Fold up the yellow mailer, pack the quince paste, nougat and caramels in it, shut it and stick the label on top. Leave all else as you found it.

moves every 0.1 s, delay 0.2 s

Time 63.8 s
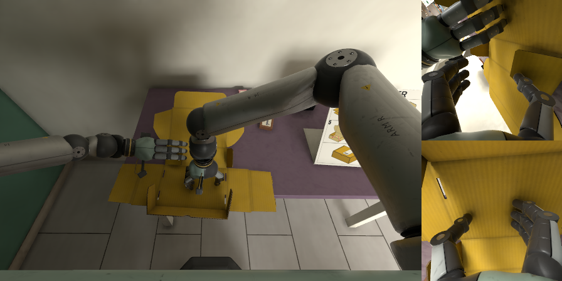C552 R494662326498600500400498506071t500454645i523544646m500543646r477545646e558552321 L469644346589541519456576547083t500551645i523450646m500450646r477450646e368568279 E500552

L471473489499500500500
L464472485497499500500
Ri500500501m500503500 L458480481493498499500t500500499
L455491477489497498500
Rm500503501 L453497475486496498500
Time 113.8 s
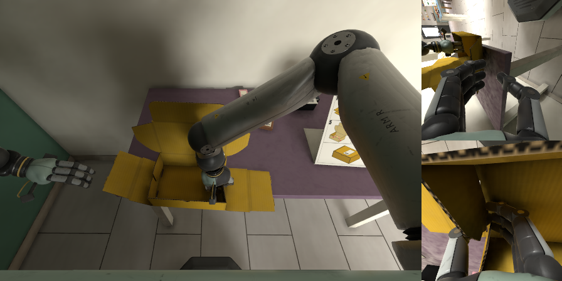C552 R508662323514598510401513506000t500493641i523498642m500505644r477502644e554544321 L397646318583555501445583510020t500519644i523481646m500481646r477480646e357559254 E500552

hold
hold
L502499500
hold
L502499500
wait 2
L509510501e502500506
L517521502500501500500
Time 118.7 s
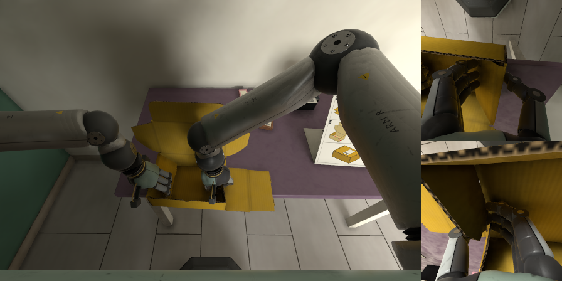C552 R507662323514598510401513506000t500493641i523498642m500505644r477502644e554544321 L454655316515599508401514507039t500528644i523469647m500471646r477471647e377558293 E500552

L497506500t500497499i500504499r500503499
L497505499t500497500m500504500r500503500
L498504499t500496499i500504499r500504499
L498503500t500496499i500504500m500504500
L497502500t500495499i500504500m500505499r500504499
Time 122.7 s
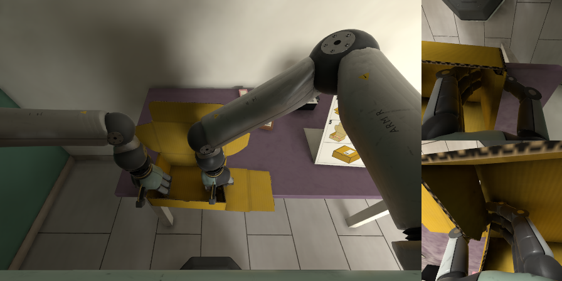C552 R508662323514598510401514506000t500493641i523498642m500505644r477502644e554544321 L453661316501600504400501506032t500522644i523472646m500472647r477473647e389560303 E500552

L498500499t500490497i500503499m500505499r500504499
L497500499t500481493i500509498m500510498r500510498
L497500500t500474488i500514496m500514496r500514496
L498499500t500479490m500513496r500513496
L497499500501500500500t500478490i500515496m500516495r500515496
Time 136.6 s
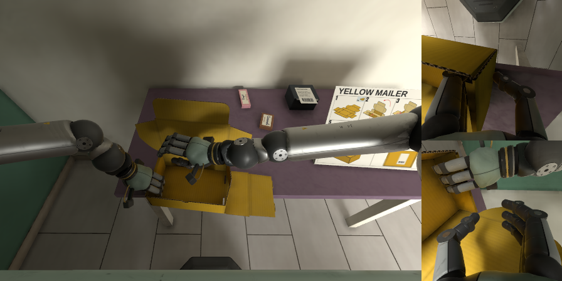C552 R475622328413541527461409512037t500470645i523525647m500525647r477525647e610568303 L449662316526597502404526507008t500511643i523486644m500485646r477484646e370562284 E500552

R551503484t500503499i500499500m500499500r500499500e540491461 L501486498t500510501i500491501m500494500r500493500
R551502485t500510497i500496499m500496499r500496499e537489458 L500472499500500501500t500507501i500496501m500499500r500499500
R551502485500499500500t500501501i500501501m500502501r500502501 L500460501500500504500t500508501i500494502m500497500r500497500
R551503484 L502453503499500507500t500508501i500492502m500494500r500495500
R551502484499499499500t500496502 L510459506499500510500t500511501i500489501m500490500r500491500e522472529
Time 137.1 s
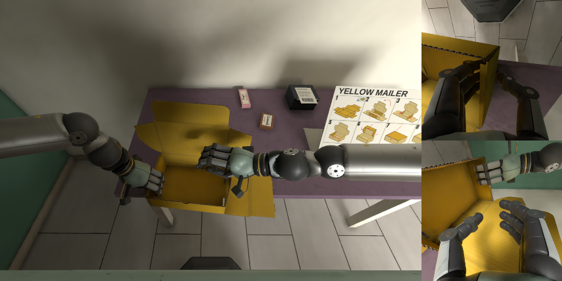C552 R503623320413542526459409512025t500478643i523521646m500521646r477520646e633563280 L449651317524597502403524507019t500518644i523480645m500482646r477481647e370557284 E500552

R551503485499499499500i500502500 L518470508499500511500t500512501i500487501m500488500r500489500e535469539
R550504486 L524484508499500509500t500511500m500491500r500491500e538473538
R549506485 L527494508499500506500r500495500e539477533
R547511485500499499500 L527500507499500505500i500499500e542481530
R546517485 L526501507499500505500t500502500i500501500e539488526
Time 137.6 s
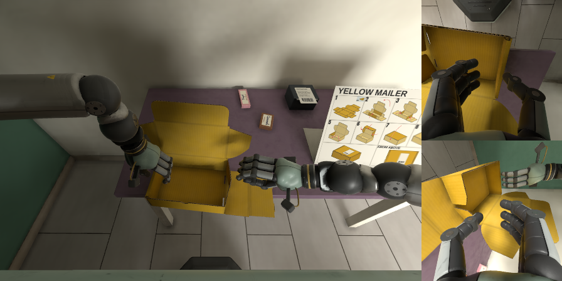C552 R531626312413543525459410512032t500475645i523524647m500524647r477524647e644558248 L459637321509600501401509506045t500532645i523466647m500469647r477469647e386542301 E500552

R543525486 L524508507500500504500i500502500
R539531487 L519517506500500503500i500502500
R536536488 L511525505
R532536489 L503531503
R525531490 L499533501
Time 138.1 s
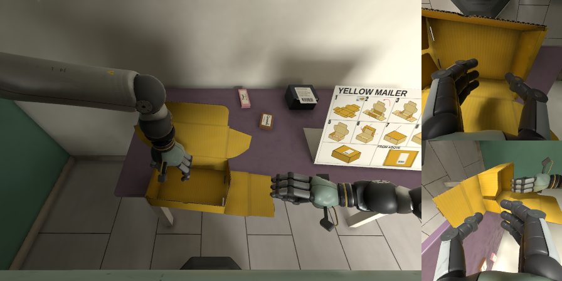C552 R554640305413543525458410512032t500475645i523524647m500524647r477524647e645557234 L470644325501600500400501506047t500533645i523467647m500468647r477468647e403543312 E500552

R519523492 L499533501
R510512496 L500529501
L499525500
L499520500
L499514499
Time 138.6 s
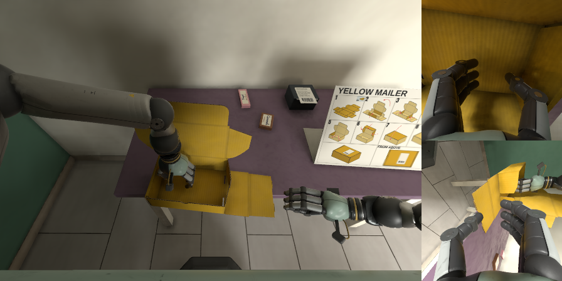C552 R564650302413544524458410512032t500475645i523524647m500524647r477524647e645558235 L470659326501600500400501506047t500533645i523467647m500468647r477468647e405552314 E500552

R499499499 L499509499
hold
Lt500500501m500499500r500499500
hold
hold
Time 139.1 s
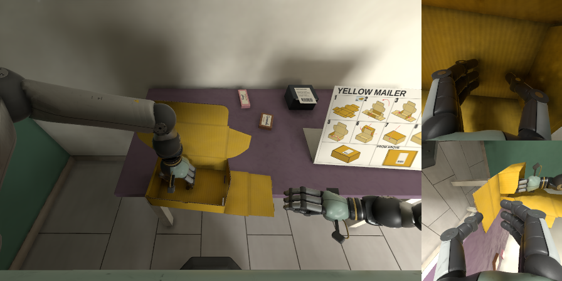C552 R563651302413544524458410512032t500475645i523524647m500524647r477524647e645558237 L470663327501600500400501506048t500534644i523468646m500469646r477469646e406555315 E500552

hold
Lt500500502
R498498500 Lr500498501
Lm500498501
Lm500499501
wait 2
R498507497
R496515494500501500500
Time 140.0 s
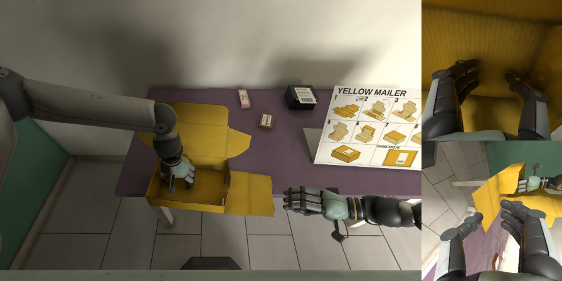C552 R563650302413544524458410512032t500475645i523524647m500524647r477524647e645558237 L470662327500600500400500506048t500533645i523467646m500468647r477468647e407555315 E500552

R495522491500502500500 Li500501501r500498500
R494526490500503500500
R493524490500503500500
R491517493500502500500e497511510 Lm500499500r500499500
R488509498 Li500501500r500501500
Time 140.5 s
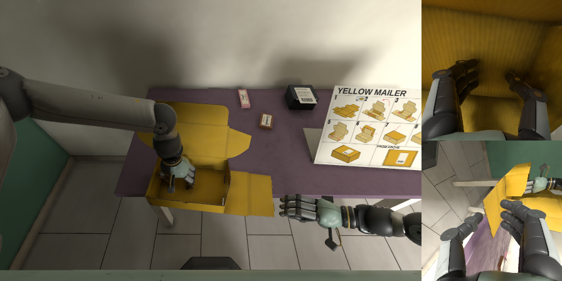C552 R561661298414543527458410513032t500475645i523524647m500524647r477524647e644562244 L470662327500600500400500506048t500533645i523468647m500468647r477467647e407555315 E500552

R484502502
R479498506
R477498506 Lt500501501
R479498505
R484496504 Lr500501500
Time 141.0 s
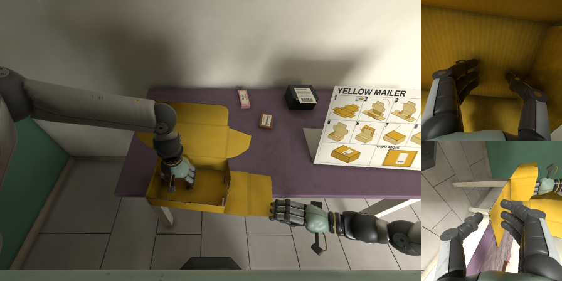C552 R553664299414543528459410513032t500475645i523524647m500524647r477524647e643567249 L470663327500600500400500506048t500534645i523468647m500468647r477467647e407555315 E500552

R490488502499500499500
R495479501499499498500
R496472503499497497500 Lm500499500r500502500
R495467507499497496500
R492466511499497495500
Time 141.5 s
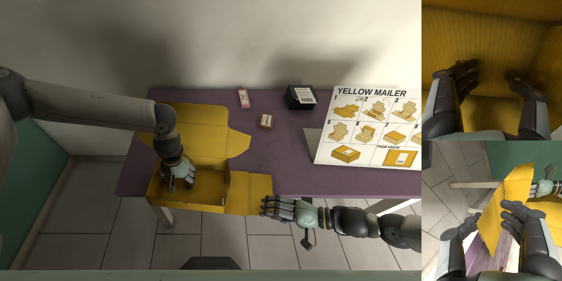C552 R547658300415545527457411514032t500474645i523524647m500524647r477524647e644564247 L470663327500600500400500506048t500534645i523468647m500468647r477467647e407555315 E500552

R489467512499496495500
R485469514499496496500
R483470514499496496500t500502499
R480472513499496495500
R477474513499496495500
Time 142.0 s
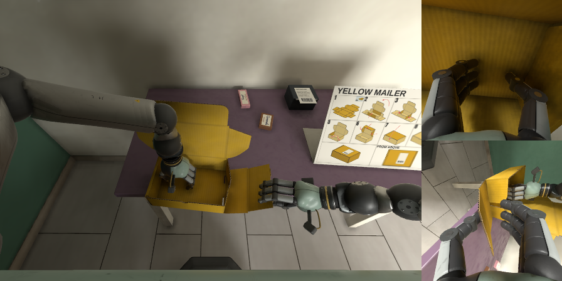C552 R542640306418553520449415513034t500473645i523524647m500524647r477524647e644560246 L470663327500600500400500506048t500534645i523468647m500468647r477468647e407555315 E500552

R473476513499496495500t500502499
R471479511499496495500
R471483509499497496500t500502500e490497536
R470485507499497496500
R469488505500497495500
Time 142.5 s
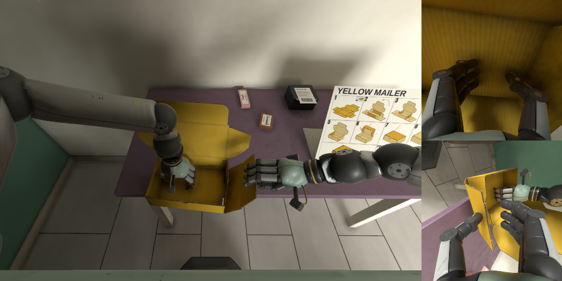C552 R530628312421560514441420510032t500474645i523524647m500524647r477524647e642560258 L470663327500600500400500506048t500534645i523468647m500468647r477468647e407555315 E500552

R469491503500497496500
R474494503499497497500
R482495502500498498500
R501500499500500500500
R521505497500502503500
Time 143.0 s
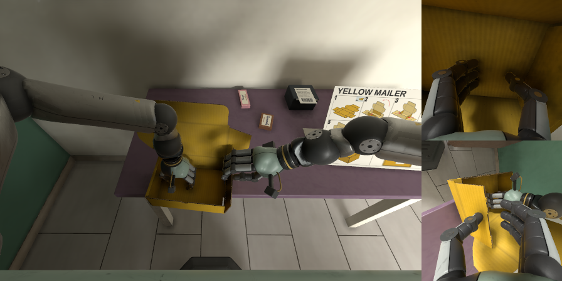C552 R514622315425566508434425508032t500475645i523524647m500524647r477524647e633558279 L471663327500600500400500506048t500534645i523468647m500468647r477468647e407555315 E500552

R536511494501504505500 Lr500502499
R543516492501505506500i500498500m500497500r500497500
R545520490501504506500i500499500m500499499r500499499 Lm500501500
R543520490503501505500t500506499i500497500m500496499r500496499 Lr500499500
R545517490504498503500t500507498i500497499m500496499r500496499
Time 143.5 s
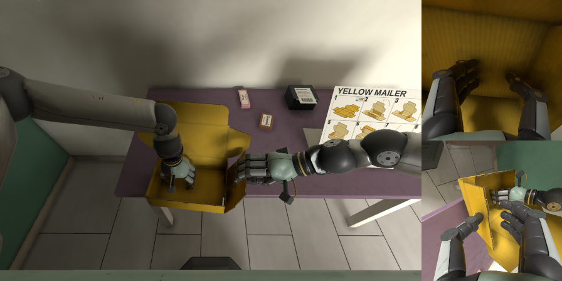C552 R530628313422560514440420510030t500475645i523523646m500523647r477523647e643559255 L470663327500600500400500506048t500534645i523468647m500468646r477470646e407555315 E500552

R545512491505495501500t500508498i500497499r500496499 Lr500498501
R545516492505495501500t500507498i500496499m500496499r500496499
R541522493504496501500t500498501i500501500m500501500r500501500
R530522495t500496502i500500501m500501501r500501501
R520520497
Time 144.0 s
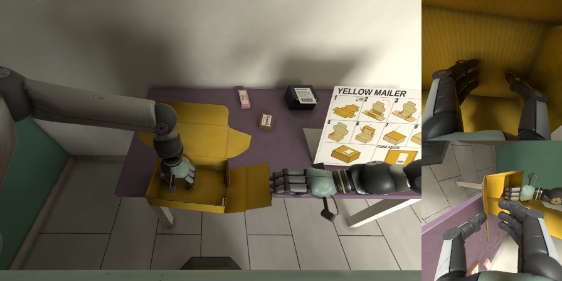C552 R555637307418555514444417500018t500483643i523519646m500519646r477518646e645556239 L470663327500600500400500506048t500534645i523468647m500468646r477468647e407556315 E500552

R510512499 Lt500501500i500500501
hold
R499500500500500499500
hold
R497501500 Lt500500501
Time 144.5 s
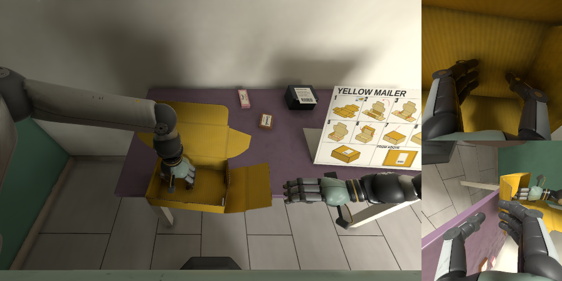C552 R563644306418555514444417499024t500479645i523520647m500520647r477520647e645557238 L470663327501600500400501506048t500534645i523468647m500468646r477468647e406556315 E500552

R492511500
R485521500 Li500499500
R477523501500501500500
R470517503500501499500t500498500i500501500m500501500r500501500
R469499503500501497500t500495500i500505500m500505500r500505500
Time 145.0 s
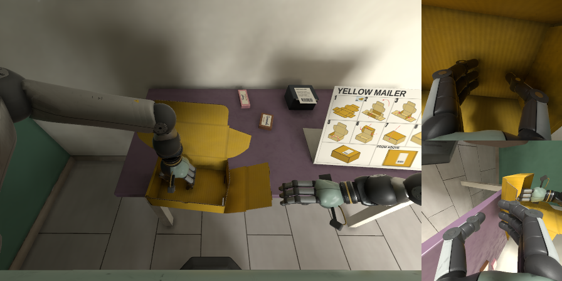C552 R558651307418555514444417499024t500479645i523520647m500520647r477520647e644560245 L470663327501600500400501506048t500534644i523468646m500468646r477468647e406556315 E500552

R470482503500501496500t500491500i500508500m500508500r500508500 Lm500499500
R471476503499500495500t500489500i500511500m500511500r500512500e499496511 Lt500499501
R469476503499500495500r500511500e497496517 Lt500499502
R467478504500500495500r500509500 Li500499501
R466482503500500496500r500507500
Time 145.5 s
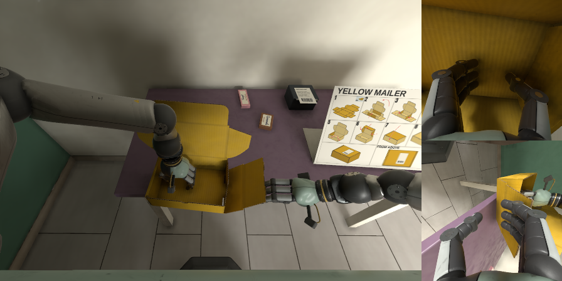C552 R542646308422560514439421500040t500471645i523529647m500529647r477528647e643561253 L470662327501600500400501506048t500534644i523468646m500468646r477468647e407555315 E500552

R464485504500500497500
R463489504500500497500
R462493504499500497500r500502500 Lr500501500
R462497504499501497500r500501500
R468501503500501497500r500500499 Lt500501501
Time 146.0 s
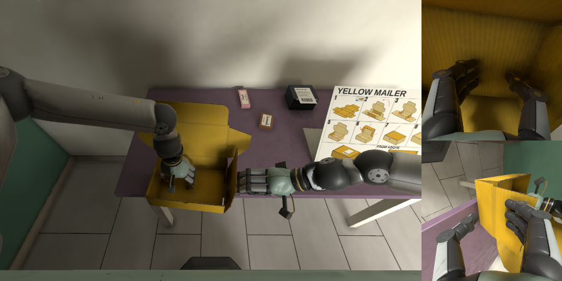C552 R523638310426566514434425501048t500467645i523532647m500532647r477535647e637563270 L470663327500600500400500506048t500533645i523468647m500468646r477467647e407555315 E500552

R476504502500500497500r500499500e483503529 Li500500501
R487504501500500498500m500501500r500498500
Ri500504501r500498501 Lr500501500
Ri500504501
R499500500i500504501
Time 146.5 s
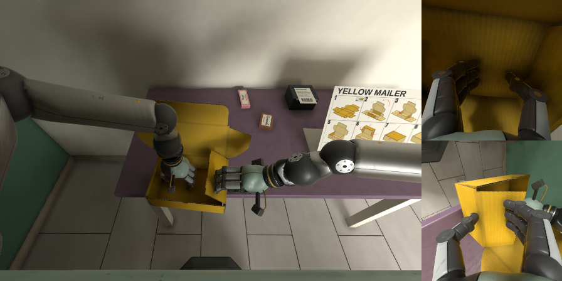C552 R511639312429569514431428502048t500467645i523530646m500532647r477534646e631565281 L471663327500600500400500506048t500533645i523468647m500468646r477468647e407555315 E500552

Ri500505501r500499500
R497500500500500499500
R496502500500500495500
R494504501499501490500i500504501 Li500500501
R491505501498501486500 Li500499500
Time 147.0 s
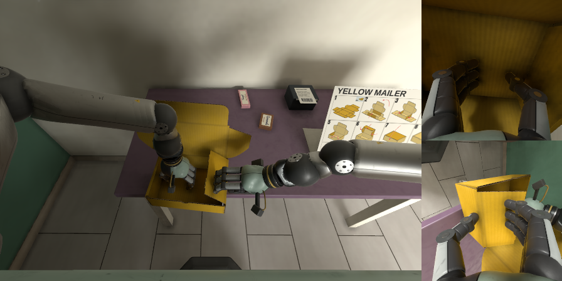C552 R511639312430570514430429502048t500467645i523532646m500532647r477533647e630565283 L470663327500600500400500506048t500534645i523468647m500468646r477468647e407555315 E500552

R491506501498501483500 Li500499500
R492507501498502481500 Li500500499
R493508501499502481500 Li500501500
R494508501499502481500i500501501e447482540 Li500500501
R495509501498502481500i500499500m500498500r500498500e444479537 Lt500501500i500500501
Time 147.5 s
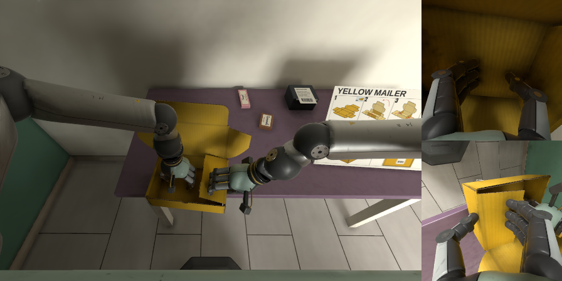C552 R508642312452587512413451506049t500466645i523534647m500532647r477532647e612559303 L470663327500600500400500506048t500533645i523468646m500468646r477468647e407555315 E500552

R496511501498502481500m500499500r500499500e442484532 Lm500501500
R497513500499501481500t500506499i500496499m500497499r500497499
R498514500499501486500t500507499 Lt500501501r500499500
R498514500499501492500
R500515500500501494500i500498500m500498500r500498500
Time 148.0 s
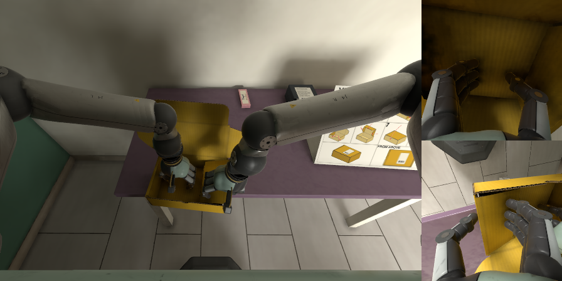C552 R507647312483598510402482509046t500467645i523533646m500531646r477531646e585552318 L471662327501600500400501506048t500534644i523468647m500468646r477468647e407555315 E500552

R500517500499500493500
R500517500498500492500t500505499i500498500m500498500r500498500
R500516500497501492500t500505499i500497500m500497500r500498500 Li500499500
R500515500496501492500t500506499i500497500m500496500r500498500
R501514500496500493500t500506499i500497500m500496500r500497500
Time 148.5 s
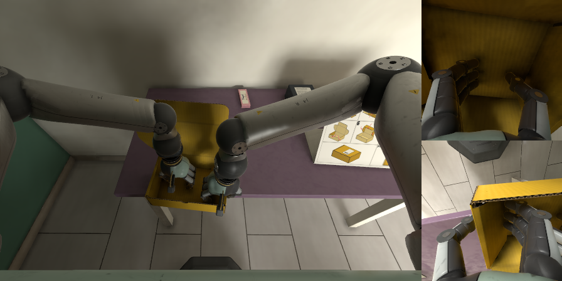C552 R507655312495600508401495511042t500469644i523531646m500529646r477528646e574555320 L471662327501600500400501506047t500534645i523468647m500468646r477468646e407555315 E500552

R501508500498500496500t500507499i500497500m500496500r500496500 Lr500501500
R502503500499500498500t500508499i500496500m500496500r500496500 Lm500499500
R503501499t500509498i500496499m500495499r500495499 Lt500502502
R503501500t500509498i500495499m500494499r500495499 Li500500501
R503500500t500509498i500495499m500493499r500494499
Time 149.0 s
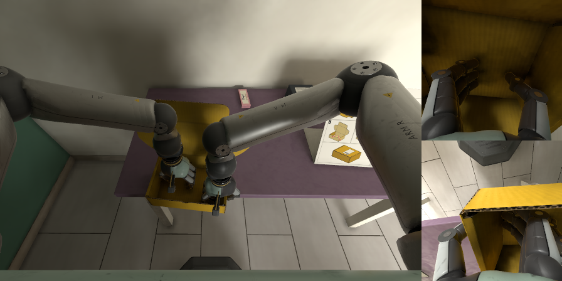C552 R508660312504600503401503511034t500474644i523527646m500525646r477525646e570557321 L471662327500600500400500506047t500533645i523468646m500468646r477467646e407555315 E500552

R503500499t500509498i500495499m500493499r500494499
R503500499500500501500t500509498i500495499m500492498r500493498
R503500499500500503500t500509498i500494499m500491498r500492498
R503499499501500506500t500510498i500493499m500491498r500491498
R504499499501500508500t500510497i500493499m500490498r500490498 Lt500503501
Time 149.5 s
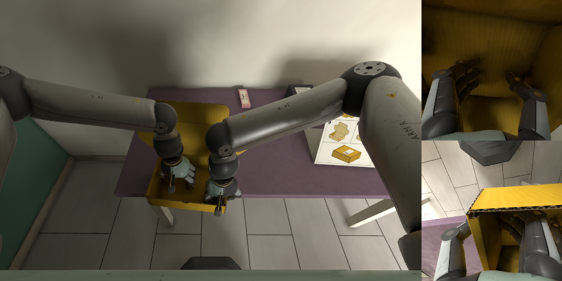C552 R510660311502600503401502511026t500479643i523523646m500523646r477522646e573557320 L471662327500600500400500506047t500533645i523467647m500468646r477468646e408555315 E500552

R504499499501500510500t500511496i500492498m500489497 Li500501500
R504499499501500510500t500512496i500491498m500488497r500489497 Lt500504501
R504499499501500510500t500512496i500490497m500487496r500488496e532503489
R504499499501499510500t500513496m500487496r500487496
R503499499501499509500t500513495i500490497m500487496r500488496 Lt500504502
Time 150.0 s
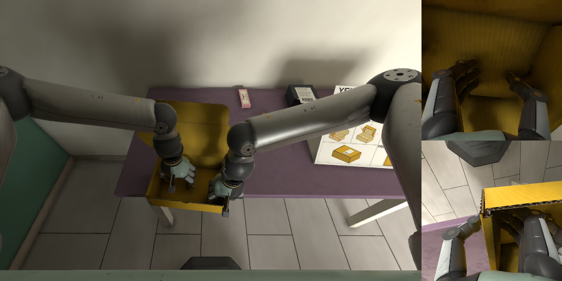C552 R511660311488599505401487511022t500481643i523522646m500521646r477521646e585559317 L471662327500600500400500506048t500533645i523468647m500468646r477468646e407555315 E500552

R502499499501500507500t500514495m500488496r500488496 Lr500499500
Rt500514495i500490497m500488496r500488496
Rt500514495m500488496
Rt500515494i500491497m500488495r500488496 Li500500501
Rt500516493i500491497m500488495
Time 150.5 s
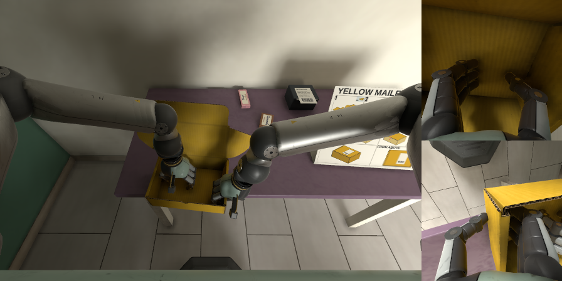C552 R511660311475597507404474510011t500486642i523516645m500515645r477515645e597562312 L471663327500600500400500506049t500534645i523468646m500468646r477468646e407555315 E500552

Rt500517493m500489496r500489497
Rt500517493i500493498m500490497r500490497
Rt500518492i500493498m500490497
Rt500519491i500492498m500489496r500490496
R498498500t500520490i500491497r500489495 L498507499
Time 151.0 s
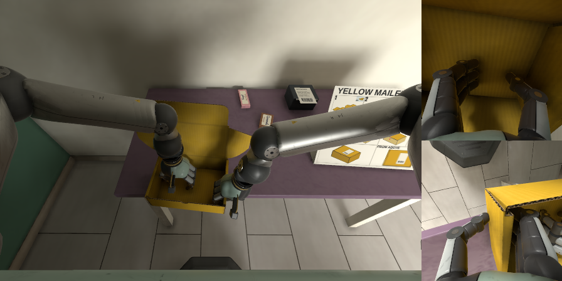C552 R512660311475597507404474510004t500488643i523511644m500510645r477510645e597562312 L471662327500600500400500506049t500534645i523469647m500468646r477468646e407555315 E500552

Rm500488495 L499497499t500502501
L499483498i500499500
L501466498t500500499
L504456498t500500499i500498499m500498500r500498500
L509456498500499495500t500503499i500494500m500495500r500495500
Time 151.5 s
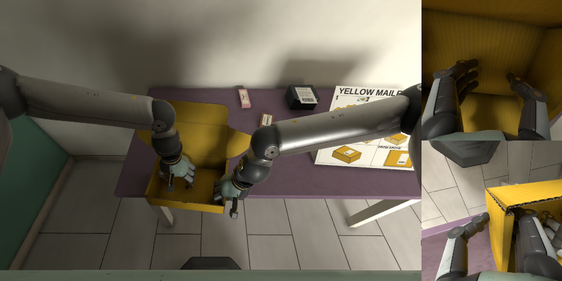C553 R512660311475597506404474510004t500489643i523511645m500510645r477510645e598561311 L471655326502600500400502506051t500536646i523468647m500468646r477468646e406551313 E500552

L513460499500499490500t500507499i500491500m500492500r500491500
L515468500500498486500t500510499i500489500m500489500r500489500
L516478500500498483500t500512500i500488500m500488500r500488500
L517485499501498481500t500513500i500488500m500488500r500488500e470508482
L518489499501497480500i500491500m500491500r500491500e472512481
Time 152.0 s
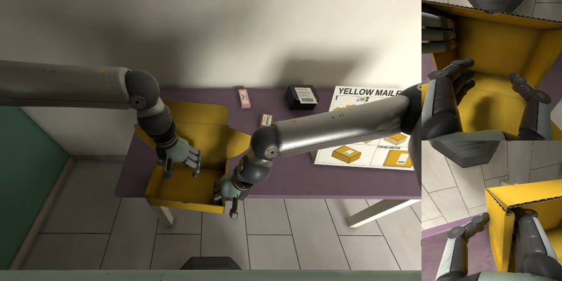C553 R512660311475597506404474510004t500489643i523511645m500510645r477510645e598561311 L479636326522598501402522504069t500544645i523457647m500457646r477457646e395545307 E500552

L518490500500497481500
L518490500500498481500
L519491500501498481500
L519491500501497480500
L518491499500497480500
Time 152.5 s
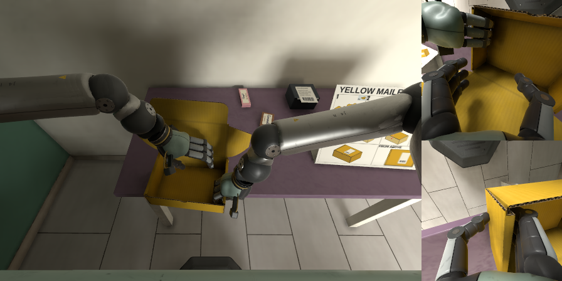C553 R512658311475597506404474510004t500489643i523511645m500510645r477510645e598560311 L490629327555584504416555500087t500553645i523449647m500449646r477448647e382552298 E500552

Rt500519491i500490496r500488495 L518490499500498480500
L519491500501498481500e490518487
L519491500501497481500e494519489
L519492500501497480500e495522489
L520494499501497481500e499523493
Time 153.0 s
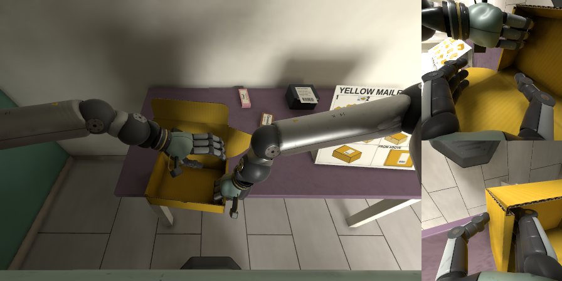C552 R512660311475597506404474510004t500489643i523511645m500510645r477510645e598561311 L500625327581559508441581497087t500553645i523448647m500448646r477448647e376564290 E500552

L524499499501498483500
L528505498500498486500
L529512497500499491500
L526518496
L515517497
